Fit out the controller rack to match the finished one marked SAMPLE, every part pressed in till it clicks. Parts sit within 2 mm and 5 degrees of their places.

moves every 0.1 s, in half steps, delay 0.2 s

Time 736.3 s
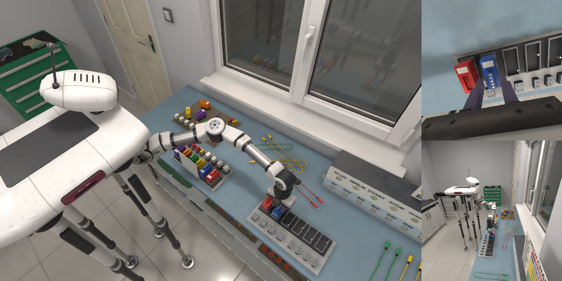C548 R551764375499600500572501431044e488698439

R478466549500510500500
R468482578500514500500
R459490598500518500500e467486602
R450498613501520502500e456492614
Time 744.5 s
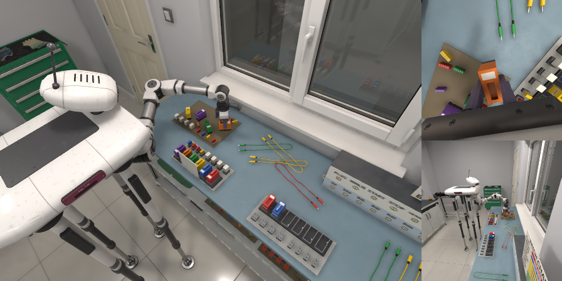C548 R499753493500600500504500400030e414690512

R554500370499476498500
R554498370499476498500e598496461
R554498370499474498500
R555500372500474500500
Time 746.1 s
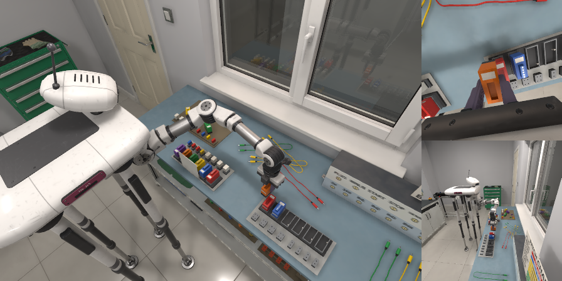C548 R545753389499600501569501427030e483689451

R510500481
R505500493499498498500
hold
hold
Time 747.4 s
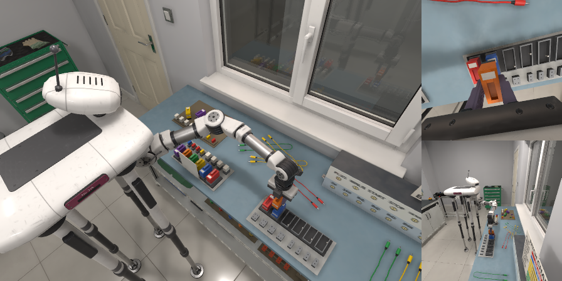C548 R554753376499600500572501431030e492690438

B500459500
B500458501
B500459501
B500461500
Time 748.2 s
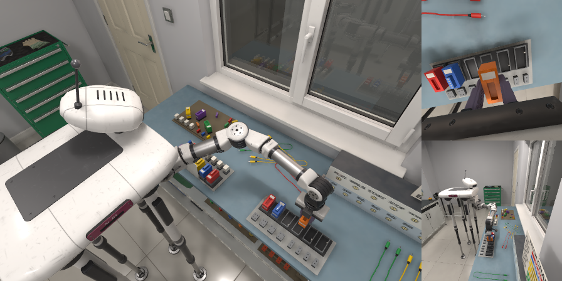C548 R578753354499600500572501431030e515690417

B500489500
hold
hold
hold
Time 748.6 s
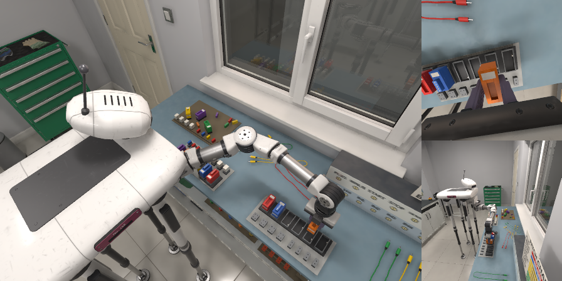C548 R583753349499600500572501431030e519690413

hold
hold
R500504500
R500510500
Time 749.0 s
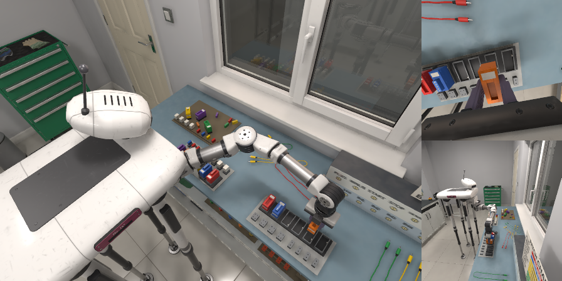C548 R582753349499600500572501431030e519690413

R499524498
R500538497
R499550496
R499554496
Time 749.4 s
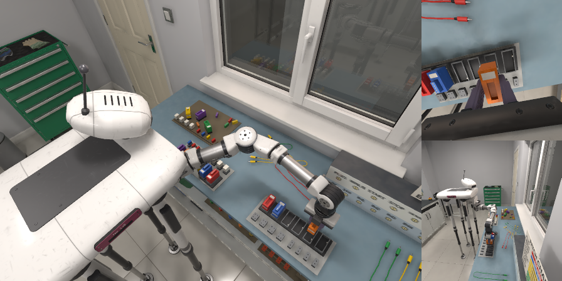C548 R582757349499600500573501431030e520692413

R497546497
R499532498
R500518500
R500510500
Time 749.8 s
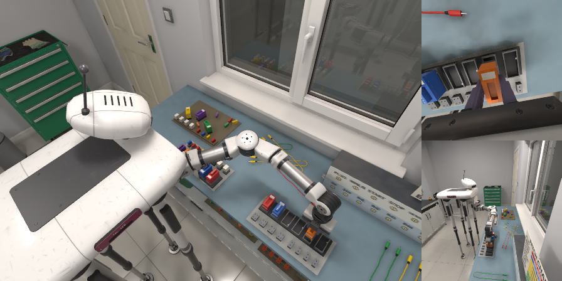C548 R582767348499600500572501431030e521697413

R500502500
hold
hold
hold
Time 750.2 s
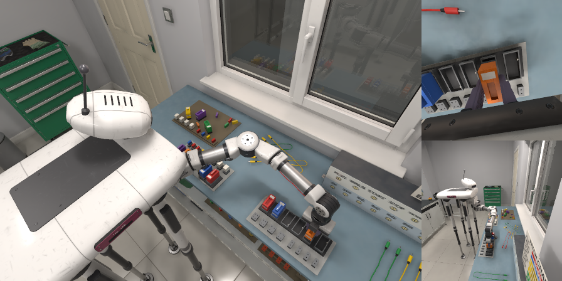C548 R582769348499600500572501431030e521697413

R501502502
R501506502503500500500
R501508502
R501510502
R501512502
R500514500
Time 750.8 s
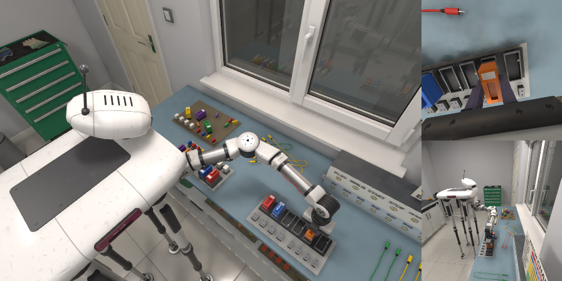C548 R582770349499600501572502431030e521698412

R500516500
R500518500
R500522500
R500526500
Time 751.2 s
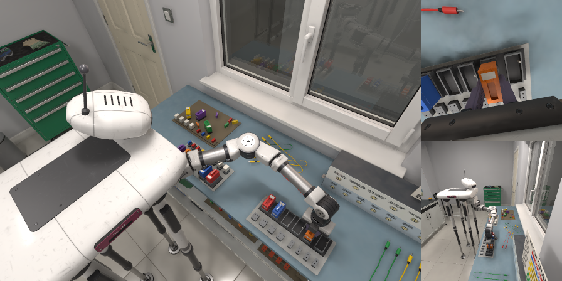C548 R583772349499600501572501431030e521699412

R500526500
R500528500
hold
hold
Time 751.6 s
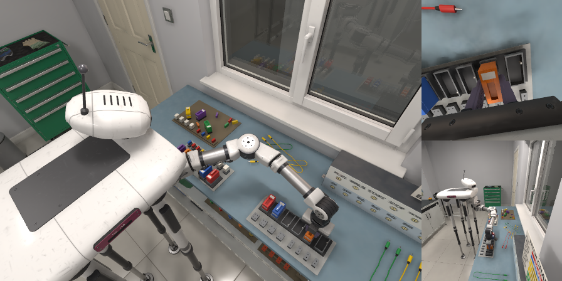C548 R583775349499600501572501431030e521700412

R500510500
R500500500
R499498498
R499496498
hold
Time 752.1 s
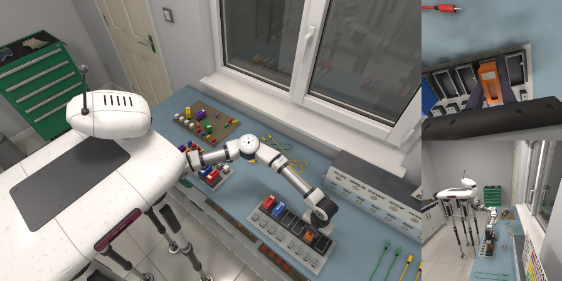C548 R583775349499600501572502431030e521700412

hold
hold
R500496500500500500515
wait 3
R500502500
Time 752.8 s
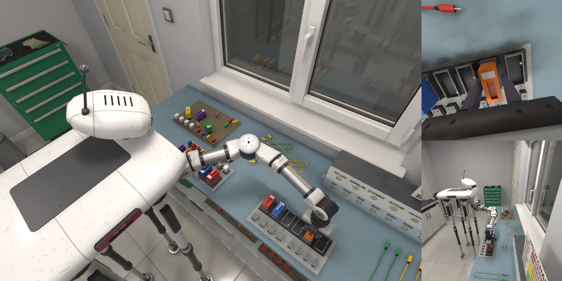C548 R583774349499600501572502431045e521700412

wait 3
R500494500
R500484500
R498464501
R497446503
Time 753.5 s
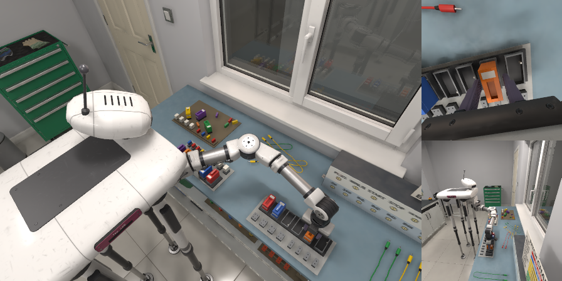C548 R583773349499600501572502431045e521699412

R492434512500498500500
R485436523
R470452545500494500500
R454472566498492501500
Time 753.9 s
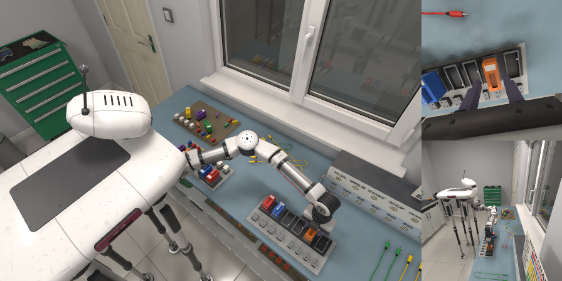C548 R581762350499600501573501432045e519692416

R438488589498490501500
R430496604501488502500
R423500612501488502500
R420502614500488500500
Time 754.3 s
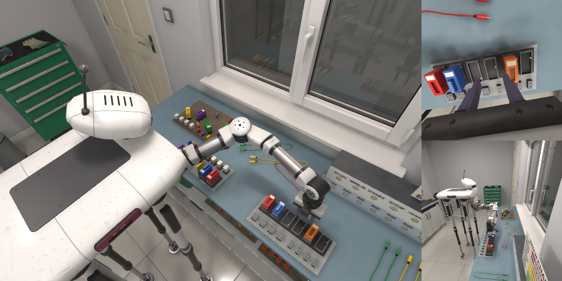C548 R571757365500600501577501436045e510686434

R417502617498486501500
R417502617500486503500e405488598
R420502617500486503500e400518599
R420502617501488502500e394522592
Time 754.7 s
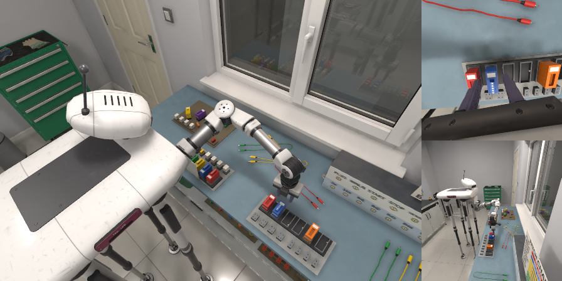C548 R555757388500600501583500444045e492682456

R420502617501488502500e384510579
R419500616500486500500
R419500616500486500500
R420500617501486502500
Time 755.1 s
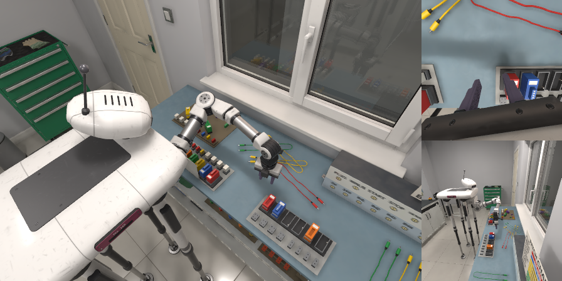C548 R538757412499600501587501451045e468684473

R422502616500488503500
R422502616500488503500
R422500616500486500500
R422500616500486500500e370510503
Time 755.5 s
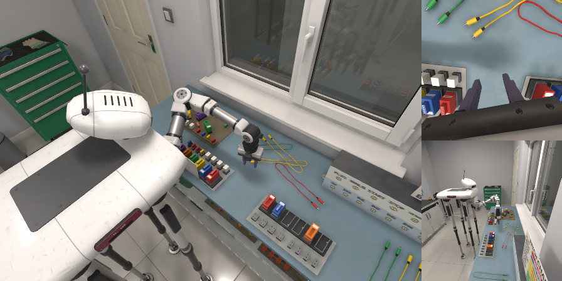C548 R521757436499600500591501460045e440684480

R420500614500486500500e378514493
R422500616501488502500e386512487
R422500616501488502500
R420500614501486502500
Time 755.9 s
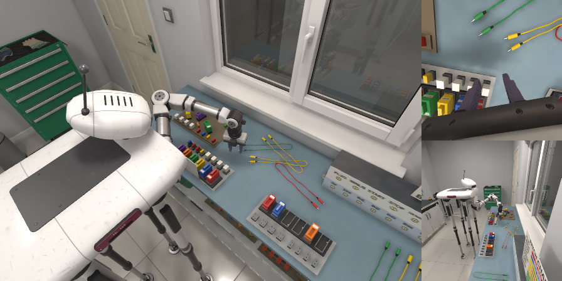C548 R504757459500600500595500469045e414686479

R420500614501486502500
R422500616501486502500
R422500616500488500500
R422500616502488499500
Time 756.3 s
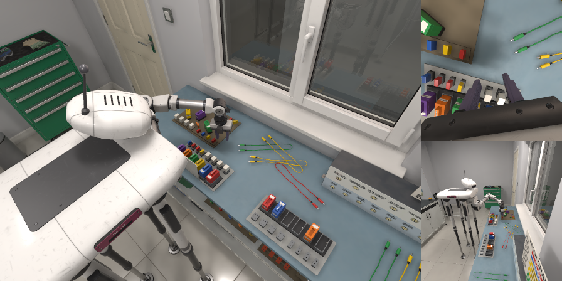C548 R488757483499600500598501478045e397688473

R422500616503486500500
R422500616501486502500
R422500616501486502500
R420502617500486500500
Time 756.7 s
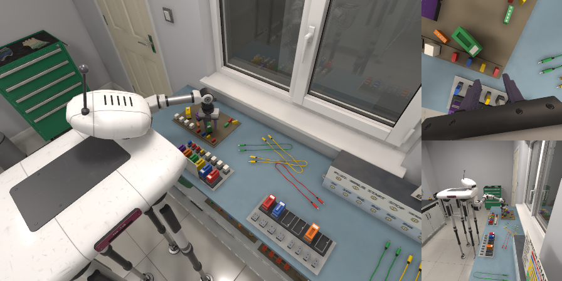C548 R471757506499600500599501487045e389690470

R420506617502488499500
R422512616503488500500
R423524615503488500500
R426532612501486502500
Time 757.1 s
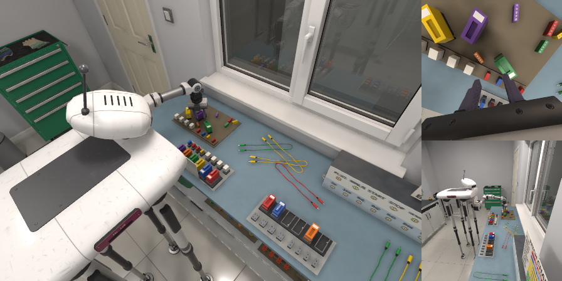C548 R454758530500600499600500496045e388694470

R433536601501488502500
R446534586501490502500
R461528560503494500500
R478518539503496500500
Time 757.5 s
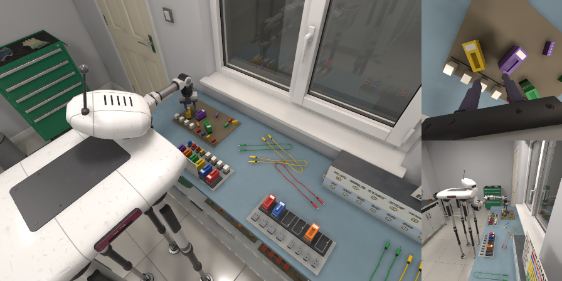C548 R439764552500600499600501505045e395700475

R491510520
R498504510
hold
hold
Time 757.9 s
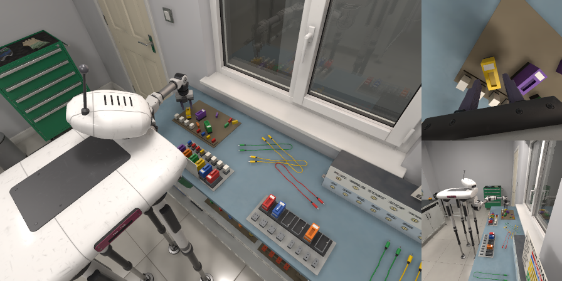C548 R434768559499600499600501508045e398703476

hold
R502502499
R502506499
R502512499500498500500
R500518500
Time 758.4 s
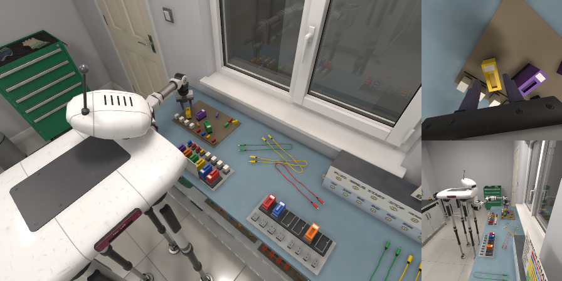C548 R434768559499600500600501508045e397703476

R500528500
R499536498
R499534498
R500524500
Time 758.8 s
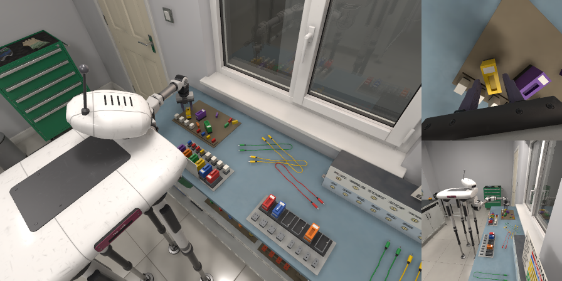C548 R434772559499600500600501509045e397706477

R500514500
hold
R500502500
hold
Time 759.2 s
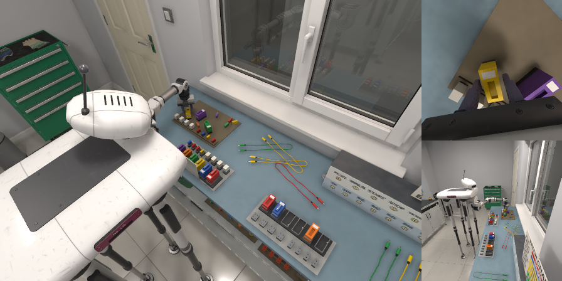C548 R434777558499600500600501509045e397707477

hold
R500500500499500498460
R500500500499500498460
R500500500500500500460
hold
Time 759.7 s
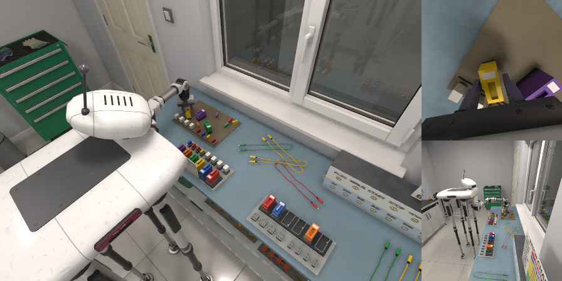C548 R434777559500600499600500509045e398708477

R500500500500500500461
hold
hold
hold
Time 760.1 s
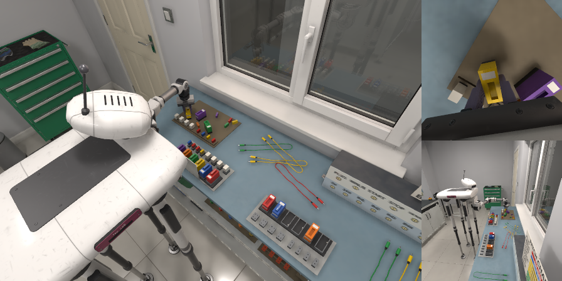C548 R434777559500600500600500509030e398707477

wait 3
R500494500
R500484500
R502462496
R507440489500502500500
R517420473500504500500
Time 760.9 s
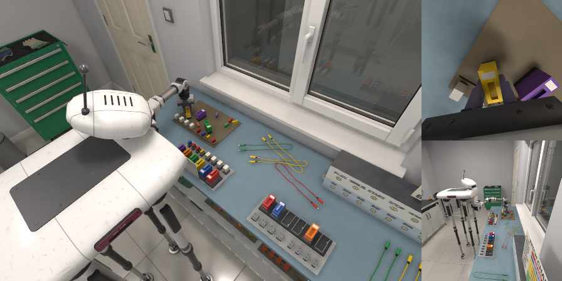C548 R434774558500600499600500509030e397706476

R530412455500506500500e476452483
R547414431500508500500e469452478
R559424411498512501500
R570446393498514501500
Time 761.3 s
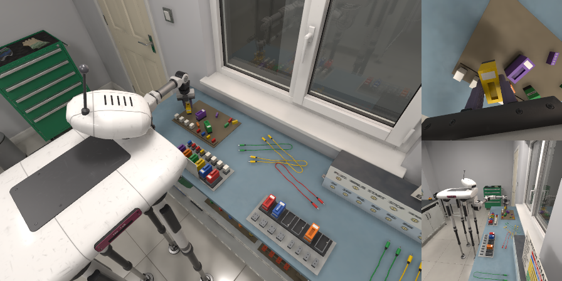C548 R440757550500600500600500505030e392696473

R576468384497514500500
R577486380497514500500
R577496380497514500500
R580500380499516498500
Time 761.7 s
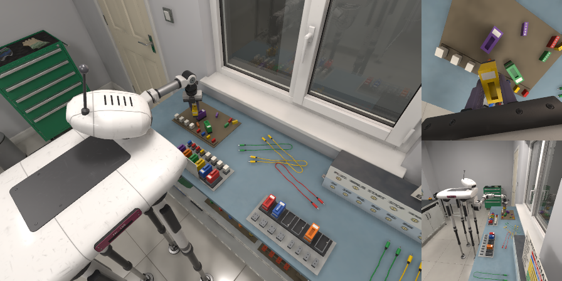C548 R455749527499600500600501495030e387689468

R580500380499516498500
R579500379499516498500
R579500379498514501500
R579502379498514501500e542492520
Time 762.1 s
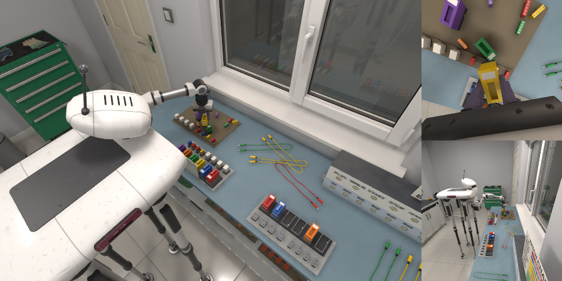C548 R471748503499600500599501484030e389685468

R580500380499516498500
R580502380499516498500
R579500381499516498500
R579500381497514500500
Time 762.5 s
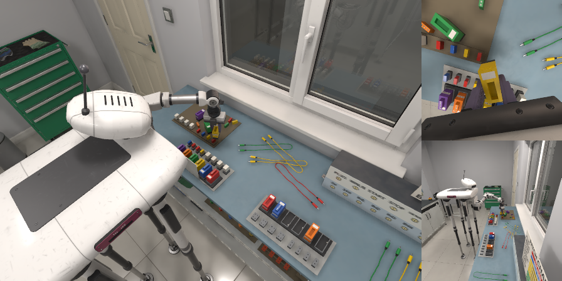C548 R488749479499600500596501474030e399682472

R579500381499514498500e595506531
R579500381500516500500e608524534
R577500380500516500500e618516525
R577500383498514501500
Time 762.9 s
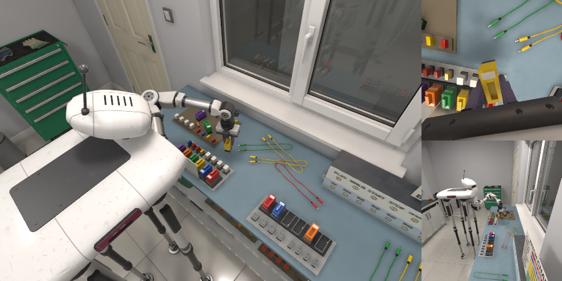C548 R504749455499600500593501463030e418683478

R577498383500514500500
R577500383499516498500
R577498383499516498500
R577500383499514498500
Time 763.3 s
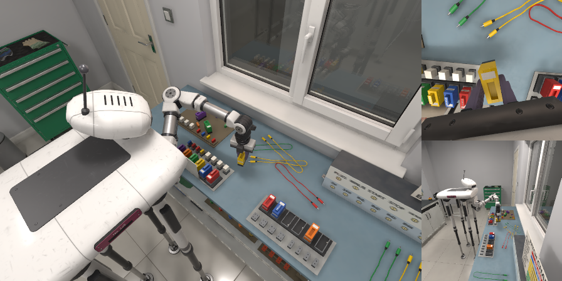C548 R521749430499600501589502454030e446681478

R579498381499514498500e634502452
R579498381499514498500e631506442
R577500383500516500500e625506431
R578500384500516500500e617506422
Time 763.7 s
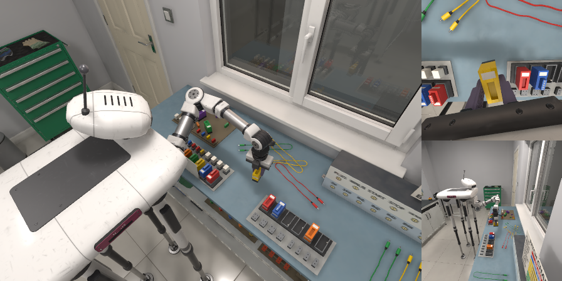C548 R537749406499600501583501445030e474680469

R577500385499514498500e608508414
R575500390499514498500e597514413
R569504397499514498500
R557522418499510498500
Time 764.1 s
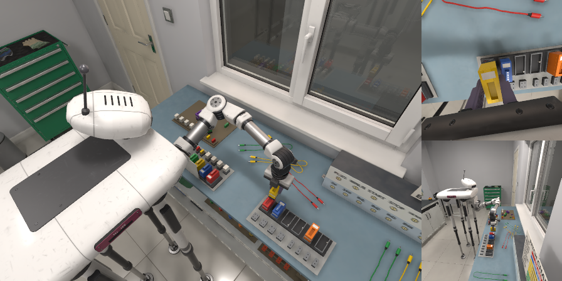C548 R553749382498600501577502436030e497682451

R543542439500508497500
R528562464
R516572482
R506566495
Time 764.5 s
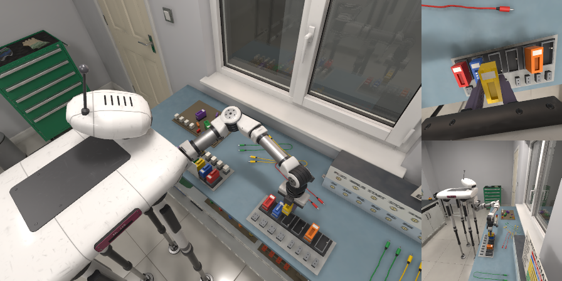C548 R562756368499600501573502431030e508687439

R503548500
R501528502
R500512500
R500504500
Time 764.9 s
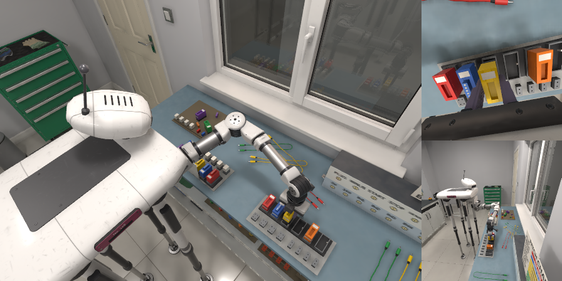C548 R563767368499600501573501431030e510693438

hold
hold
hold
R497504500498502501500
R497508500
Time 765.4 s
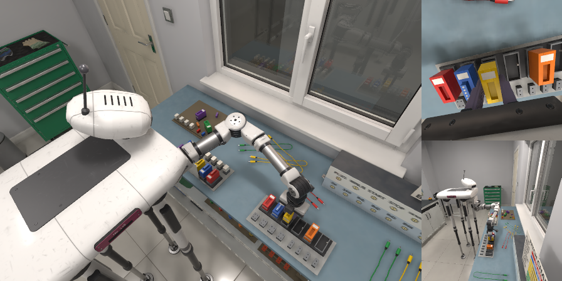C548 R563768367499600501573501431030e510693438

R499512498
R500512500
R500512500
R500514500
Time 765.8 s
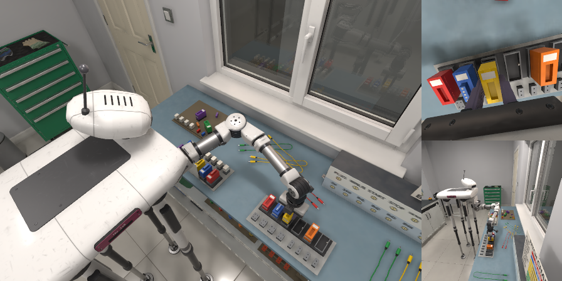C548 R563770367499600500572501431030e510694438

R499516498
R499520498
R497524500
R497526500
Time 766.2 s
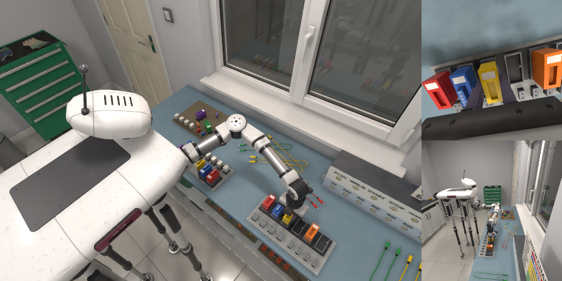C548 R563773367499600500572501431030e511696438

R497526500
R497526500
R498522501
R498520501
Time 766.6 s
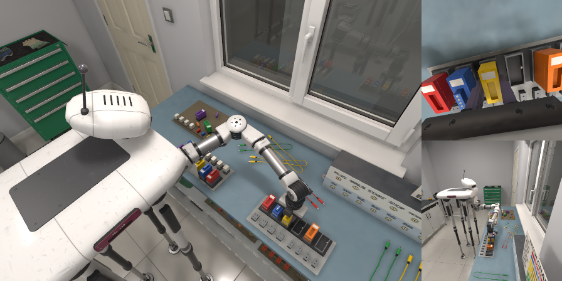C548 R563774367500600501572501431030e511696438

R498512501
R497502500
R497500500
R497498500
hold
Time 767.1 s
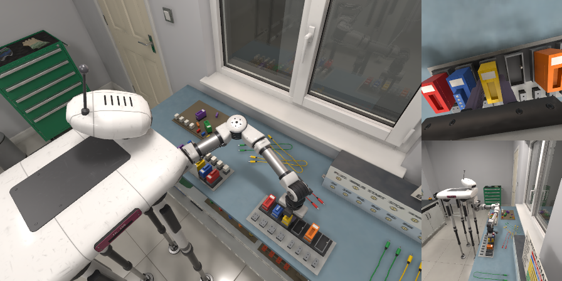C548 R563774367500600501572501431030e511696438

hold
hold
R498498501500500503515
hold
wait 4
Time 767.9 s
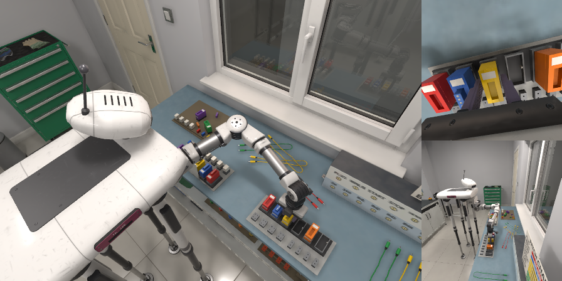C548 R563774367499600501572501431045e511696438

hold
hold
R500494500
R500486500
R500464500
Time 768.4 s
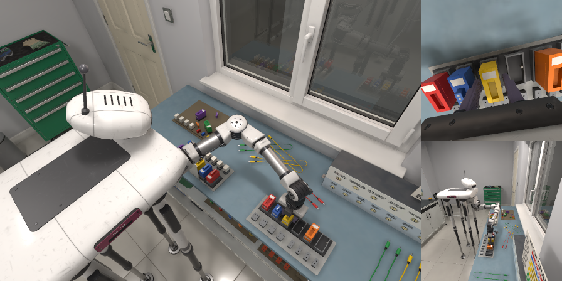C548 R563774367498600501572502431045e511696438

R498446501
R493434511500504500500
R485438523500508500500
R474452544500516500500
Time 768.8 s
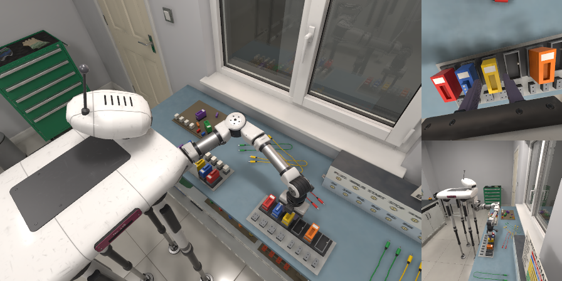C548 R562764368498600501572502430045e509691439

R461472566500524500500
R447486590500532500500
R438496605500538500500
R432500613500542500500
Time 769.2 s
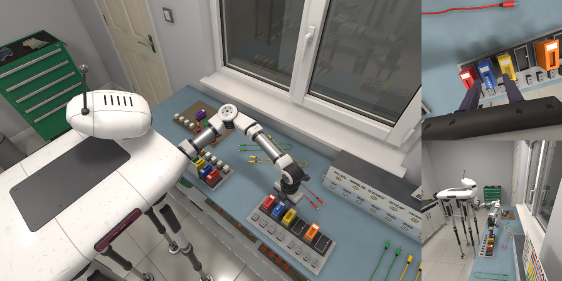C548 R555757381499600501560501420045e499687451

R430502617500544500500e396512590
R428502618500544500500
R428502618501544502500
R430500619501544502500
